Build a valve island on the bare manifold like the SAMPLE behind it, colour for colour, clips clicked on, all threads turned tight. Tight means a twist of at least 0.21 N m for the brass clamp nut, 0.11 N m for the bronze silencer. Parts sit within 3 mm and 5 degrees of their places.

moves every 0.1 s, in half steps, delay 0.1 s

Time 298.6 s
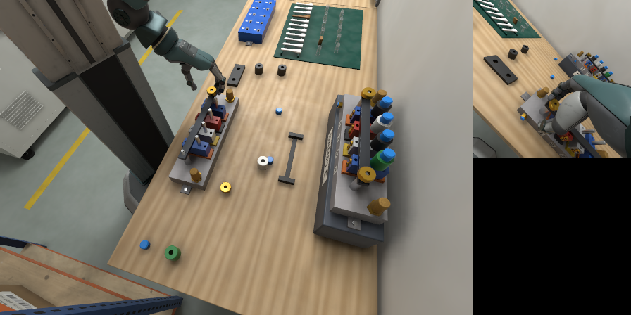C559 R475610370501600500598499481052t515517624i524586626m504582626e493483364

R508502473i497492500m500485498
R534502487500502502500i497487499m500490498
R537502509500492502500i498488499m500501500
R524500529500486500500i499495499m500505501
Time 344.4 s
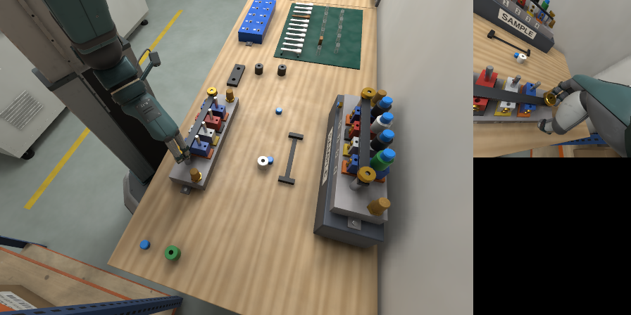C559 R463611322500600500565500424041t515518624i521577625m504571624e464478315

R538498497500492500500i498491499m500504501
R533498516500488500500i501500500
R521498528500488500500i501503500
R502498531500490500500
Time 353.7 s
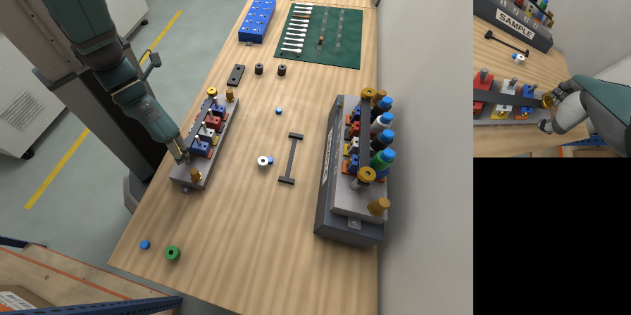C559 R464611322500600500566500425040t515518624i521576625m504570623e465476316

R526500522500486500500i500501500
R514498530500490500500i501503501m500504501
R490500533i501503501
R470500530
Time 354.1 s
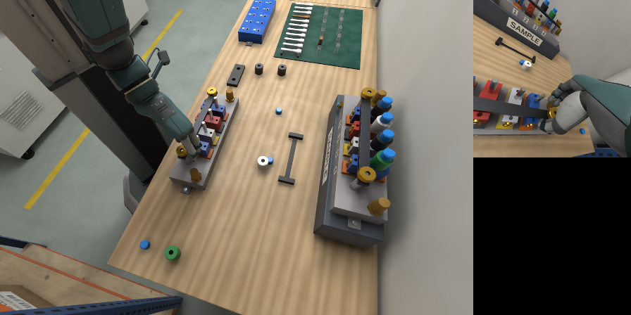C559 R468610327500600500572500430043t515518624i521575625m504576625e469477320

R466500511500506500500
R467500492500512500500m500493499
R467502482502514500500m499487498
R467502477502514501500m499484498
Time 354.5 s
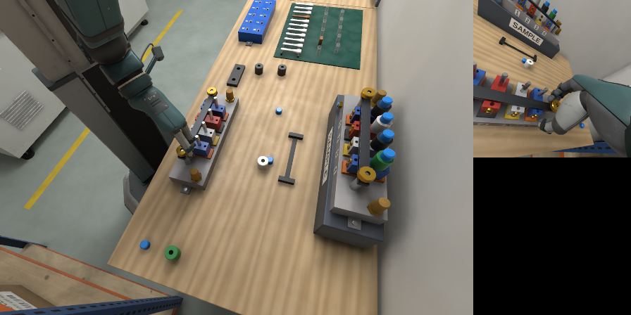C559 R463610327501600499569499427051t515518624i523580626m505588627e466479317

R489502472i497493499m500483497
R517500469500502502500i497488499m500487497
R533500485500494500500i498488499m500499500
R537500507500488500500i500495500m500505501
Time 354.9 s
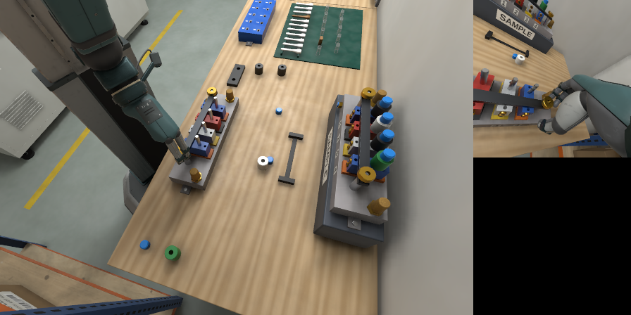C559 R464610322501600500566500425040t515518624i521576625m504569623e465476316

R526500522500486500500i500501500
R513498528500490500500m500504501
R489500532i500503500
R470500530
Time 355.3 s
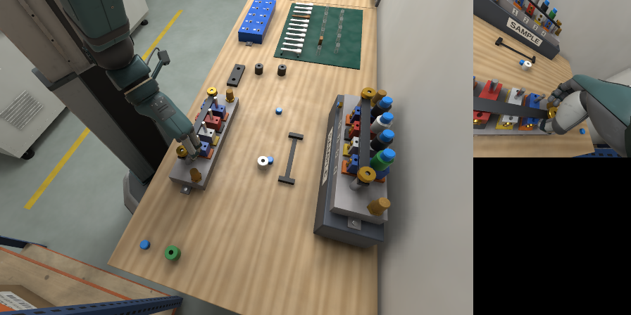C559 R467610328500600500572500430043t515518624i521575625m504576625e469477320

R466500511500506500500
R467502492500512500500m500494499
R465502482502514500500m499488498
R468502479502514501500i500498500m499484498
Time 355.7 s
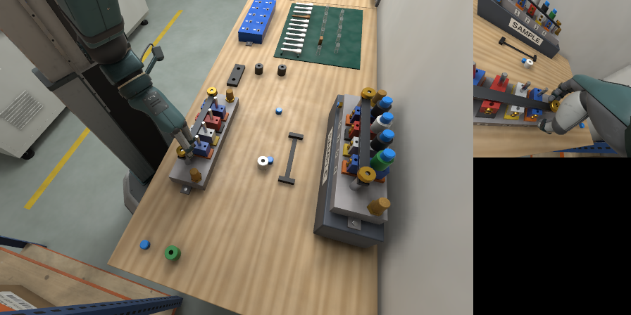C559 R463610327501600499569498427051t515518624i522581625m505587626e466479317

R489502472i498491500m500484497
R517500469500502502500i498487500m500488497
R533500485500494502500i499488500m500499500
R537500507500488500500m500504501
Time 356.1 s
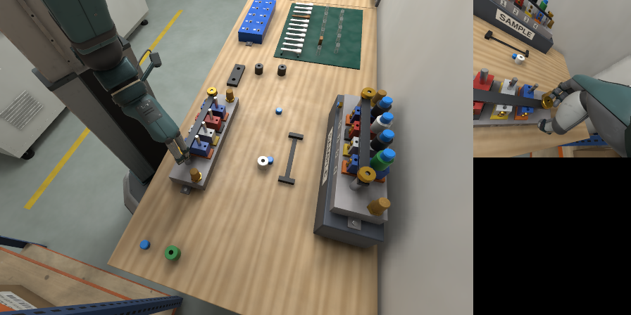C559 R464610322501600500566500425040t515518624i521576625m504570623e465476316

R529500524500488500500i500501500m500506502
R514500530500490500500i500503500
R489500532500494500500i500503500
R470500530500500500500
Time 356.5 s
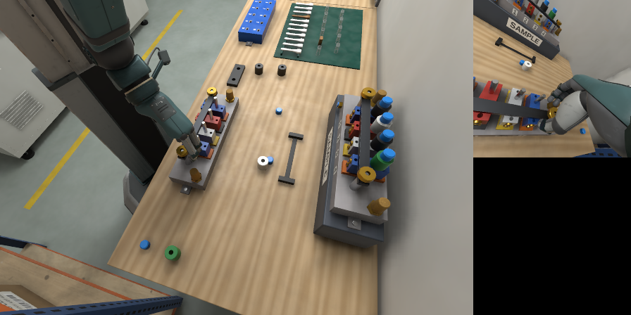C559 R468610327500600500572500430043t515518624i521575625m504576625e469477320

R466500511500506500500i500501500
R467500492500512500500m500494499
R465500482500514500500m499488498
R467502477502514501500m499484497
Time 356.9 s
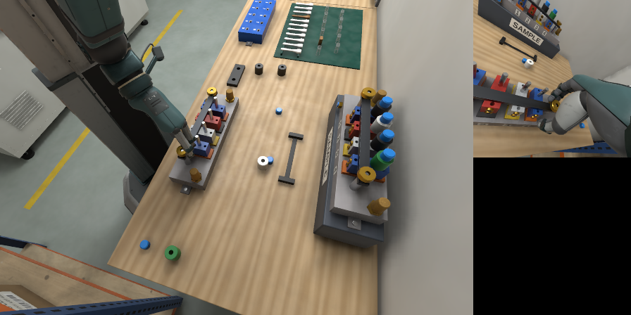C559 R463610327501600499569499427051t515518624i522580626m505588627e466479317

R489502472i498492499m499483497
R517500469502502501500i498487499m500487497
R533500485500494500500i498488499m500499500
R537500507500488500500m500505501
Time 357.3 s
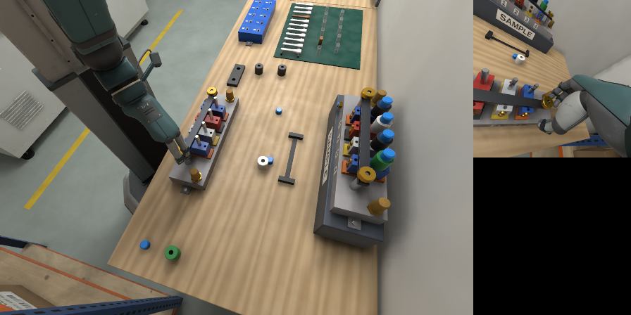C559 R464610322500600500566500425040t515518624i521576625m504570623e465476316

R526500522500488500500i500501500
R517498525500490500500m500504501
R507498519500494500500i501503501
hold
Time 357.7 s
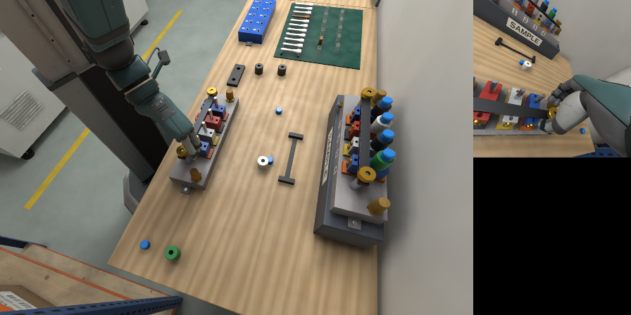C559 R469610326500600500572500430042t515518624i521575625m504576625e469476321

hold
hold
R483502513
R467502523500502500500
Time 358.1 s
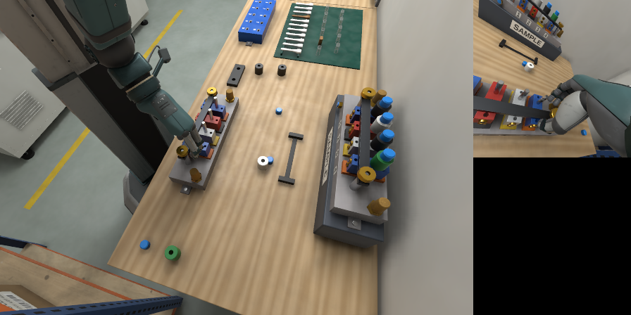C559 R468610328500600500572500431043t515518624i521576626m504576625e469477321

R463502509500506500500
R467502490500512500500m500494499
R464502480500514500500m499488499
R467502477502514501500m499484498
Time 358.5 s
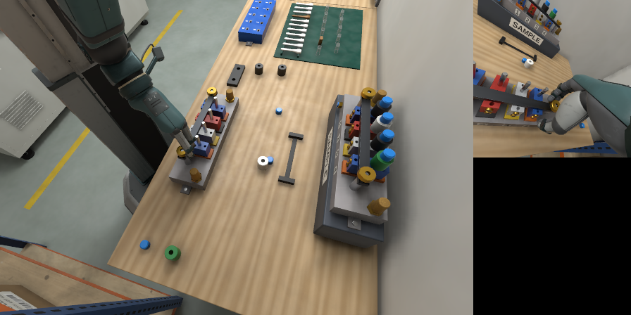C559 R463611326501600499568498426052t515518624i524583626m504586626e466479317

R491502471i497492499m500484498
R519500468500502502500i497487499m500489498
R533500485500494500500i498489498m500501500
R537498507500488500500i499496499m500505500
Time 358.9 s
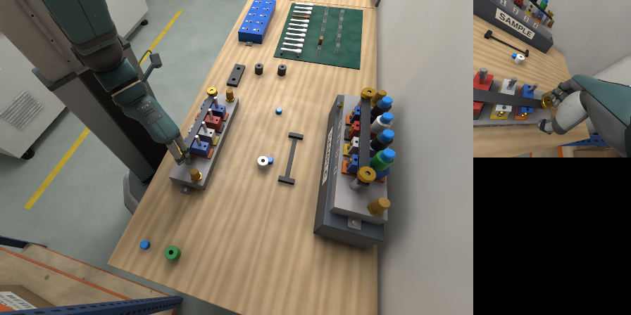C559 R465611322500600500566500425039t515518624i521574625m504570624e465476316

R527500524500486500500i500501500m500506501
R514500530500490500500i501503501
R490500533
R470500530
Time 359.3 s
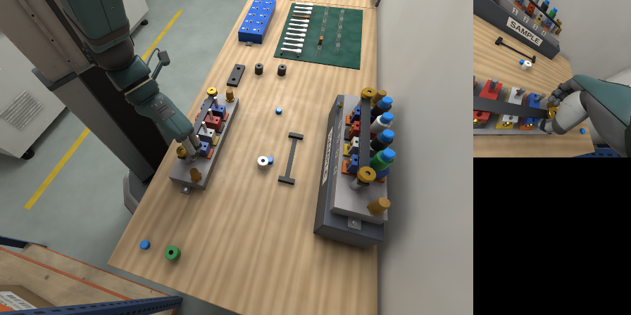C559 R468611326500600500572500430043t515518624i521575625m504576625e469477320

R466500511500506500500
R467500492500512500500m500493499
R467502482502514500500m499488498
R467502477502514501500i499499500m499484498
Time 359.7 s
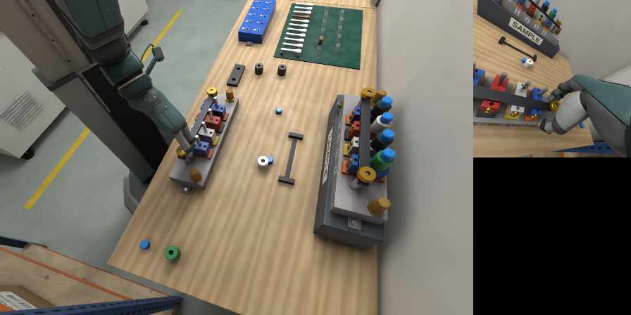C559 R463610327501600499569499427051t515518624i523580626m505587627e466479317

R489502472i497493499m499484497
R516500467500502502500i496488499m500487497
R533500483500494500500i497488499m500498499
R535498508500488500500i499496500m500504501
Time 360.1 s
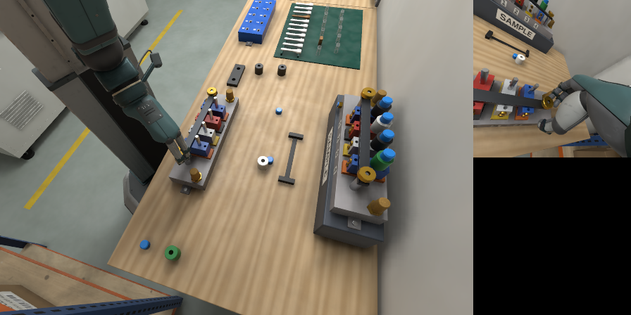C559 R464611322500600500566500425040t515518624i520576625m504570623e465476316

R527500524500488500500i501501500m500506502
R513500528500490500500
R489500532i501502500
R470500530
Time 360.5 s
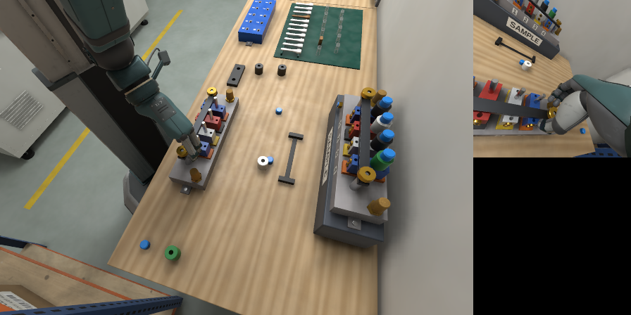C559 R468611326500600500572500430042t515518624i521575625m504575625e469477320

R466500511500506500500
R469500493500510500500
R475502492m499488498
R483502496502506501500m499484497
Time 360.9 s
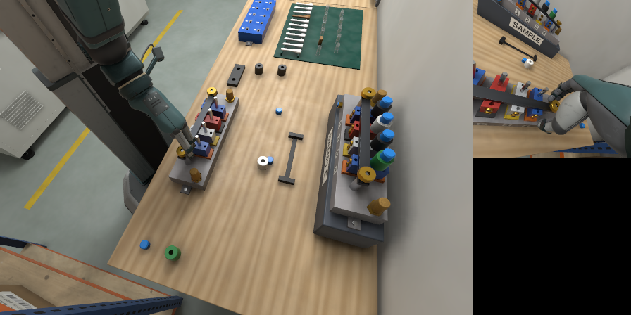C559 R464611328501600499569499428050t515518624i522577625m506588627e467479318

Rm498482497
Ri498499500m498480496
Rm498478495
Rm498476495
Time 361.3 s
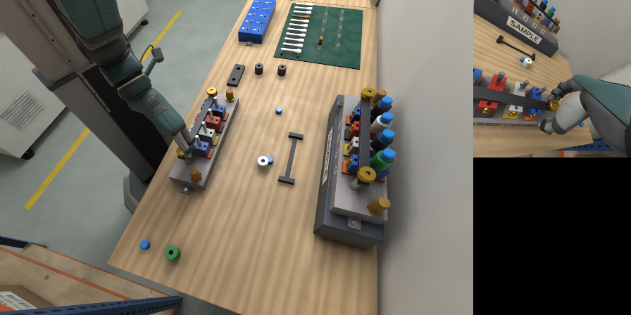C559 R464611328501600499569499428049t515518624i522577625m505587626e467479318

Ri498499500m498475494
Ri498499501m498474494
Rm499472493
Rm500471492
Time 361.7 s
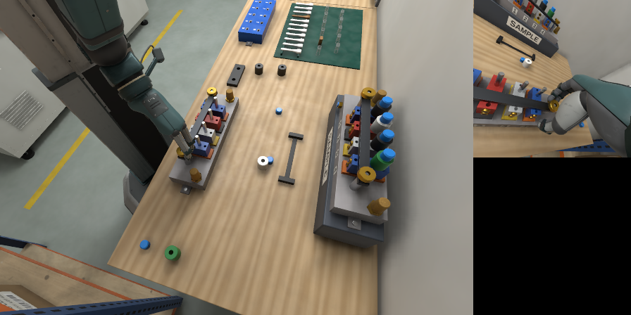C559 R464611327501600499569499428047t515518624i521576626m504585626e468479318

R483500498i499498500m500488497
R496500491502502501500t501509499i500493498m500493498
R511496485500500502500t501520496i499486497m500491498
R514472482500500500500t502528492i499481495m500489497
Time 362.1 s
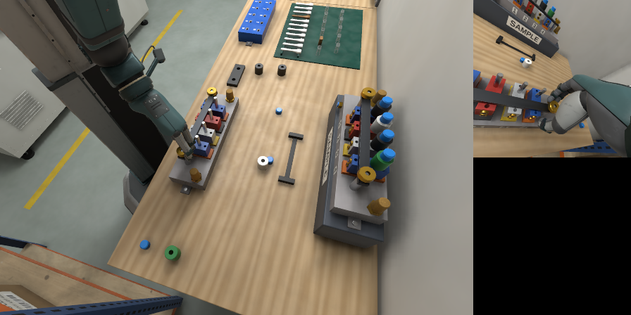C559 R466610326500600500570500429026t516531622i521566624m504578625e468477319

R515448492500498500500t499492501i500507501m500494500
R526442522500488500500i500514502m500499501
R542454551500476500500i500514502
R557472570500468500500i500504500
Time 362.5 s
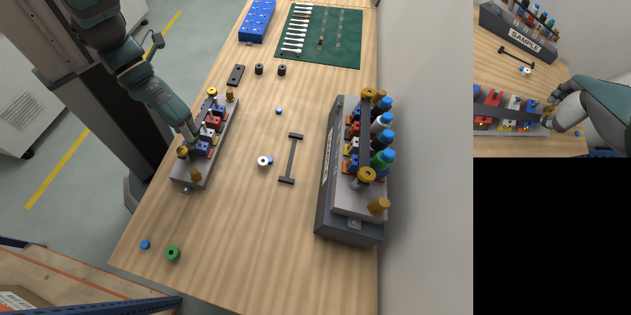C559 R471600330500600500576500435039t515521624i521575625m504575625e470465326

R564488581500464500500
R567496586500462500500
R568498588502462500500
R568498590502464500500
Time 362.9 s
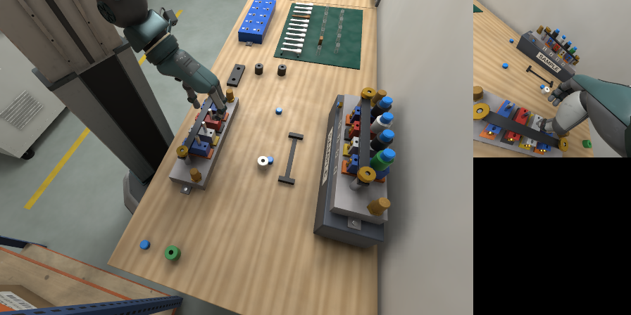C559 R485598347500600500590500457041t515518624i521575625m504575625e481461344

R568502590502464500500
R568514590500466500500
R566524589500468500500
R564530589502470500500
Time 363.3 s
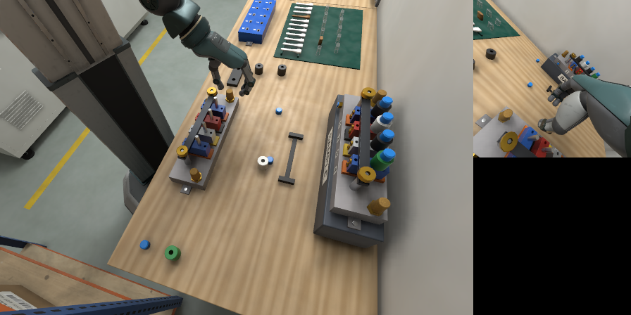C559 R500602367500600500599500484042t515518624i521575625m504575625e487462363

R566530589502472500500
R565530587501474498500
R563530587500476498500
R563530587500476500500
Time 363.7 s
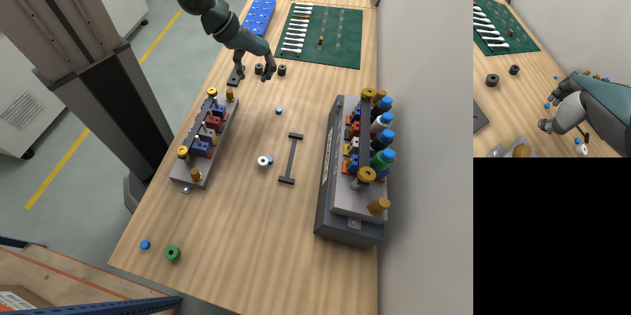C559 R512608382500600500600500500042t515518624i521575625m504575625e490467379

R563530587500478500500
R563530587502480500500
R563530587502482500500
R560530584502484500500
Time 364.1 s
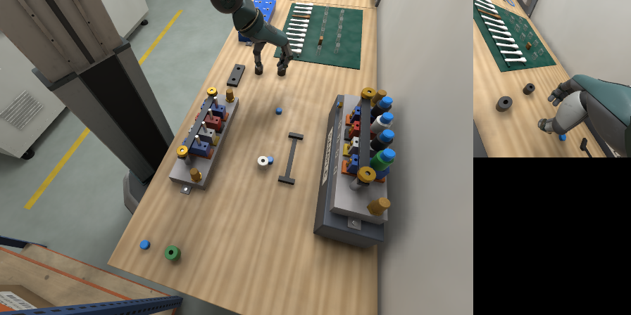C559 R527615402500600500599501516042t515518624i521575625m504575625e491473391

R553532573500486498500
R538532552500490498500
R522528531500494500500
R510516514
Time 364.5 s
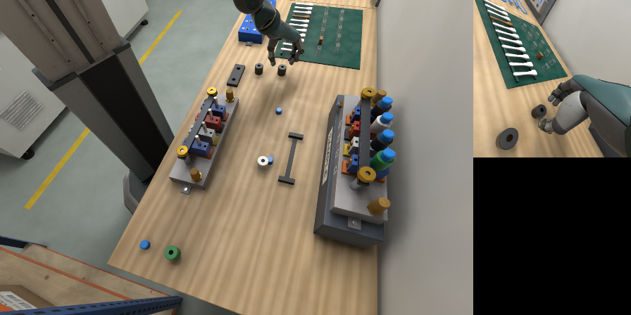C559 R534621412499600500597501523042t515518624i521575625m504575625e491481398

R501506506
hold
hold
hold
R500510500
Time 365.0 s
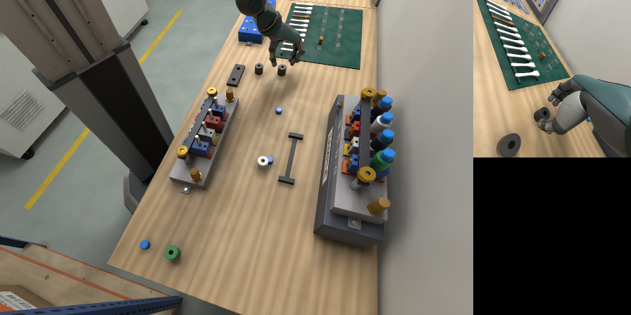C559 R534621412500600500597500523042t515518624i521575625m504575625e491482398

R498522499
R498528499
R498524499
R500514500
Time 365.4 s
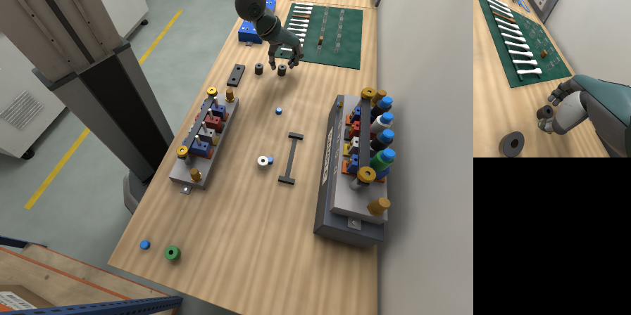C559 R534626412500600500597500523042t515518624i521575625m504575625e492487398

hold
hold
hold
Rt500505500i500496500m500495500
hold
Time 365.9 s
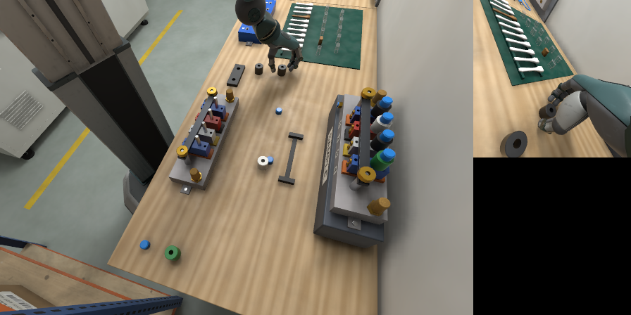C559 R534627412500600500597500523037t515521624i521573625m504572625e492488398

Ri500496500m500495500
Rt500504500i500496500m500495500
Ri500496500m500495500
Rt500503500i500496500m500495500
